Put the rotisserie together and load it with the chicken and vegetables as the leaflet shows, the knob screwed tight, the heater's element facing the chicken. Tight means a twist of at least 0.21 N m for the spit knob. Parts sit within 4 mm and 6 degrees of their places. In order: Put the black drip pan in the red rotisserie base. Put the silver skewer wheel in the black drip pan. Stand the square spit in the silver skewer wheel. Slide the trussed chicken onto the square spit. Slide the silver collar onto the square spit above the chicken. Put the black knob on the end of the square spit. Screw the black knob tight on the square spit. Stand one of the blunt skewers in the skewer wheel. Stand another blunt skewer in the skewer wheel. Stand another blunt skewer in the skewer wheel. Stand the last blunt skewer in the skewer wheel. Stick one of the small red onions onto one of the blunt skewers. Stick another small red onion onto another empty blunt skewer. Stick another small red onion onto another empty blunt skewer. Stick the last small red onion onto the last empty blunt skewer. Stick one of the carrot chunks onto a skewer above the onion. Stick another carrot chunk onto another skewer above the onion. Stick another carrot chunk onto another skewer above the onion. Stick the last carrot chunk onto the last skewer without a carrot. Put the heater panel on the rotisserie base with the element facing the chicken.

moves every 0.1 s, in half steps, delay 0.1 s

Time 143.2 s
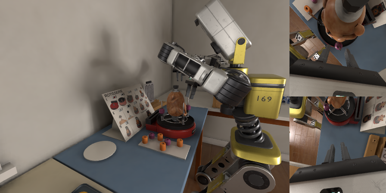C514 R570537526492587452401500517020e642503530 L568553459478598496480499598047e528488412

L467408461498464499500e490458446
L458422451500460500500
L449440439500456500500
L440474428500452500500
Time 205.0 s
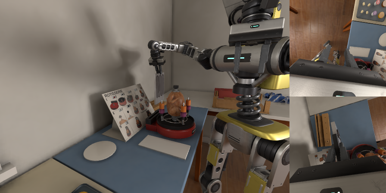C514 R528521511522590539587500450014e581477524 L572508346487598482418500557044e598466287

R477512430e444500486
R479510434e449486480
R477510436e455454466
R476508434e459426452
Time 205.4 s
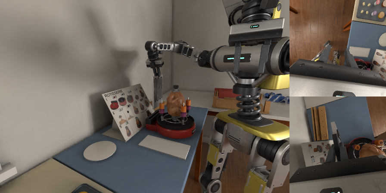C514 R523524496522590538587500450014e568475521 L572509346487598482418500557044e598466287

R475508429499498502500e454426442
R473510425e448444440
R474510433
R480508448
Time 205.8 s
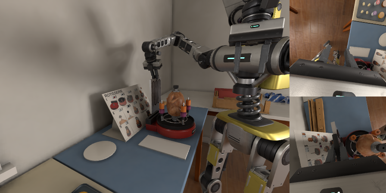C514 R518527480522590539587500451014e558461509 L572509346487598482418500557044e598466287

R488502467
R493498487
hold
hold
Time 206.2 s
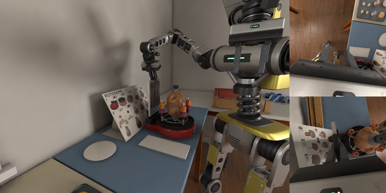C514 R515528474521590538587500451014e552457502 L572509346487598482418500557044e598466287

hold
hold
R500502500
R500508500501500498500
R502510501
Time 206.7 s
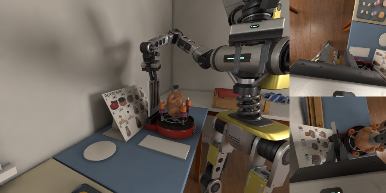C514 R515529474521590538587500451014e552458502 L572509346487598482418500557044e598466287

R500510500
R500512500
R501516498
R501526498
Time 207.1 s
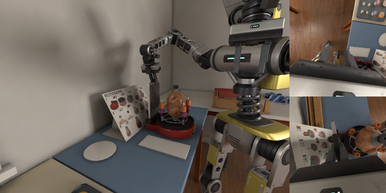C514 R515532474522590538587500451014e551458502 L572509346487598482418500557044e598466287

R500536500
R500532500
R500522500
R500510500
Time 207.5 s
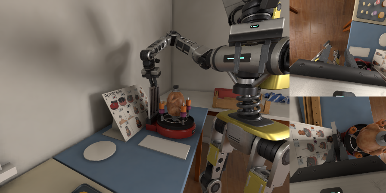C514 R515539474522590538587500451014e549460501 L572509346487598482418500557044e598466287

hold
hold
R502500501500500500514
R503500500500500500510
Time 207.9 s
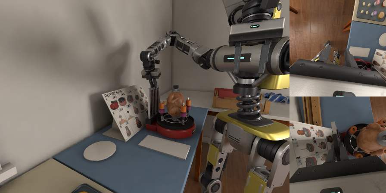C514 R515540474522590538587500451015e548461501 L572509346487598482418500557044e598466287

hold
R500500500
R498498499
R495480491
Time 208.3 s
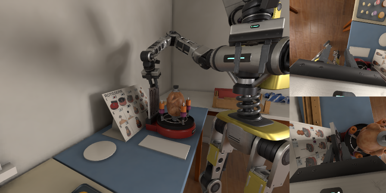C514 R515540474522590538587500451024e548461501 L572509346487598482418500557044e598466287

R490460484
R486444476
R484436472
R481428469
